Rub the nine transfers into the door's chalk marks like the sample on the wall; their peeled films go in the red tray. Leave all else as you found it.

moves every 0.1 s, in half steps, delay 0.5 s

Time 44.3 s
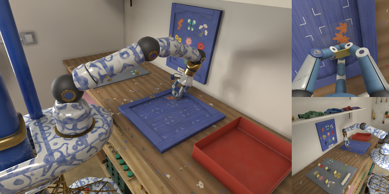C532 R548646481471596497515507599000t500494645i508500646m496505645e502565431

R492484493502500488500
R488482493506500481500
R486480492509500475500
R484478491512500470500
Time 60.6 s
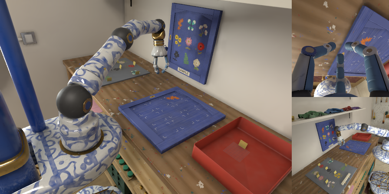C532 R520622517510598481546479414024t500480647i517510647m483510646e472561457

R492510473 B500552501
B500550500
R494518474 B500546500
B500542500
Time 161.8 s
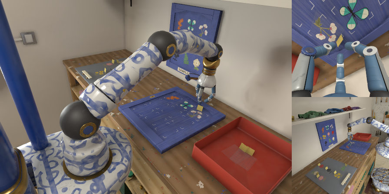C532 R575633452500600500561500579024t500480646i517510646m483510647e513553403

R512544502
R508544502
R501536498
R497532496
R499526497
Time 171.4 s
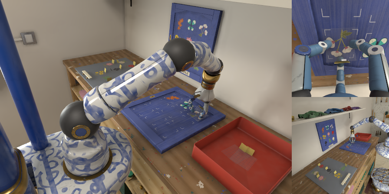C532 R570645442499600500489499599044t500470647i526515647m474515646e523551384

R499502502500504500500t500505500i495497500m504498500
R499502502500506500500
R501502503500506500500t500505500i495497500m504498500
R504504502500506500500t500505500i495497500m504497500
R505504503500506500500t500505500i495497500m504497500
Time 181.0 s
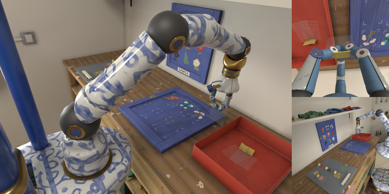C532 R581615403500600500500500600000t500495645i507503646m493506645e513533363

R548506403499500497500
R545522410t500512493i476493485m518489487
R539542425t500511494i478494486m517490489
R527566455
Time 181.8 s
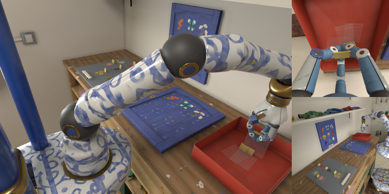C532 R600619364500600500500500600000t500495645i506503646m493506645e522544348

R534550525t500512493i476492484m519489487
R537546527t500513492i475490482m520488485
R534542525t500512493i477491484m519488486
R521530516t500513492i478486483m520488485
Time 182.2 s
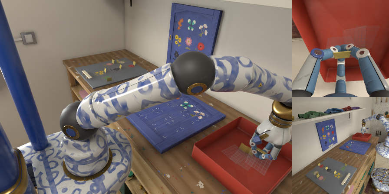C532 R604635363500600500500500600000t500495645i506504646m493506645e528552347

Rt500515490i476485481m522487483
Rt500517489i475485480m522486483
R500506500
hold
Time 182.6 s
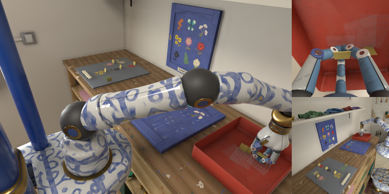C532 R612644369500600500500500600000t500496645i505504646m494506645e534565352

Rt500509495i486492491m511492493
Rt500500499i499500500m501500500
Rt500499500i501501500m499500500
Rt500499500i501501500m499501500
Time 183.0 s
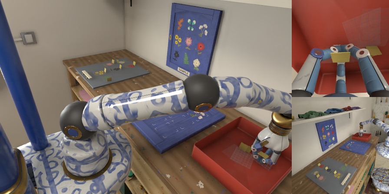C532 R613645370500600500500500600000t500495645i506503646m494505644e535566353

Rt500499500i501501499m499501499
Rt500498500i501501499m499501499
Rt500490500i508505499m491504500
Rt500487501i510506500m488505501
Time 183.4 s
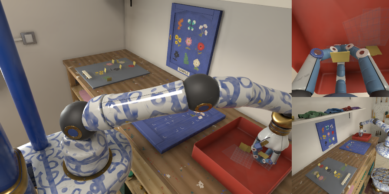C532 R613646370500600500500500600001t500493645i508504647m492507645e535567353

Rt500489501
Rt500494501m495502501
Rt500497501m500500501
Rm501499501
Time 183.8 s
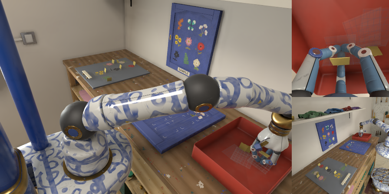C532 R613646370500600500500500600007t500490645i510505646m490508645e535567353

R500496500t500499500
R500488500
R500462500
R500428500
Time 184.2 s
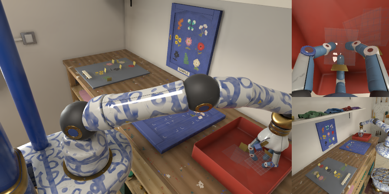C532 R613646370500600500500500600028t500479647i519510646m480512646e535566353

R500402500
R498392499
R498414499
R498458499
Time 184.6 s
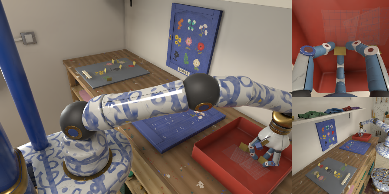C532 R613642370500600500500500600028t500478646i519511646m481511647e534565353

hold
R500504500
hold
hold
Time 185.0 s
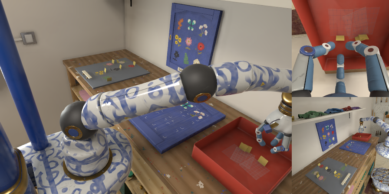C532 R613621370501600500500500600028t500478646i519511646m481511647e532560355

R498504504
R496502520500502500500
R490502552498504499500
R482502591496506498500
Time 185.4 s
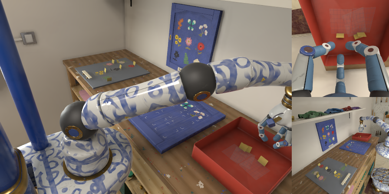C532 R613620370500600500500500600028t500478646i519511646m481511647e532560356

R472500626496510495500
R456500656496514495500
R434500678497518494500e462456591
R411502691498520492500e446450598
R386500695500524491500e432446599
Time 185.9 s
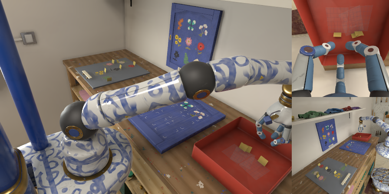C532 R612620377501600499502501600028t500478646i519511646m481511647e532558361

R363502692503528490500e419446595
R344502681506532489500e406444588
R329502662509536491500e397446576
R319502638514538492500e389446560
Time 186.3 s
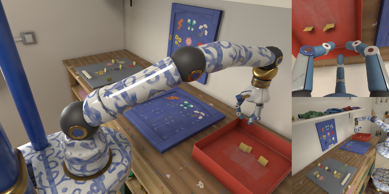C532 R601620410505600495513504599028t500478646i519511646m481511647e524550379

R315502613515538494500e387448543
R317502589516540495500e390452526
R327502567517540498500e398456512
R341502545518538501500e407462499
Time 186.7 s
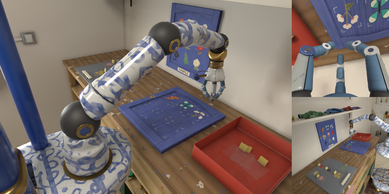C532 R573620449513599495533500594028t500478646i519511646m481511647e506540398

R359500528516534504500e421466491
R380502514513530505500e433472484
R405502507511524504500e448476483
R428504502509520505500e461482483
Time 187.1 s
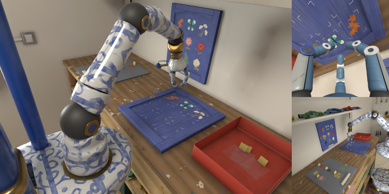C532 R535620471518598502558488581028t500478646i519511646m481511647e483530405

R452502501507514504500
R475502500
hold
hold
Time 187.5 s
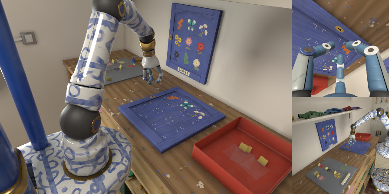C532 R505620477518598510576480561028t500478646i519511646m481511647e468525403

hold
B500501500
B500504500
B500509500
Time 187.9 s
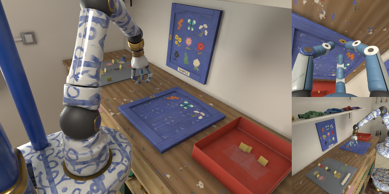C532 R499620477518598512580479556028t500478646i519511646m481511647e465523401

B500514500
B500519501
B499525501
B499530501
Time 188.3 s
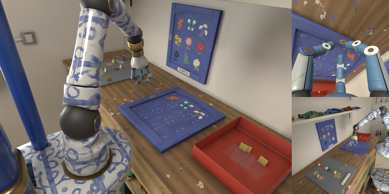C532 R499620478517598512580479556028t500478646i519511646m481511647e465523402

B499534500
B500537501
B500541501
B500544501
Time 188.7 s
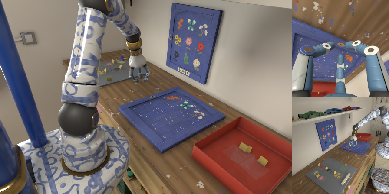C532 R495620483517598512580479556028t500478646i519511646m481511647e460523408

B499547501
B499549501
B500552501
B499551501
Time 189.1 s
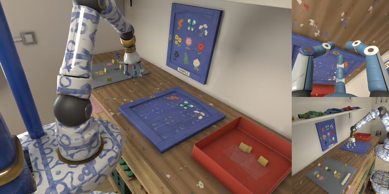C532 R486620495517598512580479556028t500478646i519511646m481511647e451523421

B498550501
B499552501
B500552501
B500551501
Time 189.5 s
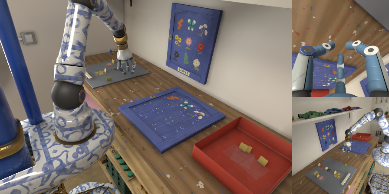C532 R473623516517598510580480557028t500478646i519511646m481511647e439520433

B499548501
B498546502
B498541504
B502539500
